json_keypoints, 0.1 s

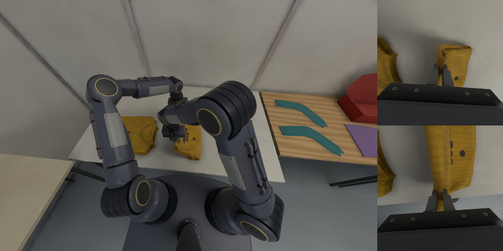R 359 103 163, -1 -9 -100, 3 -100 9, 12. L 553 111 164, 0 -8 -100, 3 -100 8, 8. Base. Head 6 56. Camera 44 7 795, 55 5 -83, 10 -100 0
{"right": {"points": [359.8, 114.2, 282.7, 358.4, 119.3, 161.7, 359.3, 87.7, 164.6]}, "left": {"points": [552.9, 120.7, 283.5, 553.5, 96.8, 165.0, 552.8, 125.1, 162.7]}, "base": [0.0, 0.0, 0.000], "head": [0.099, 0.979]}

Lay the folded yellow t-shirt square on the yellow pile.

{"right": {"points": [359.7, 115.5, 282.6, 358.3, 118.1, 161.9, 359.1, 91.2, 164.4]}, "left": {"points": [552.9, 122.1, 283.4, 553.6, 100.0, 164.9, 552.9, 124.3, 162.8]}, "base": [0.0, 60.3, 0.000]}
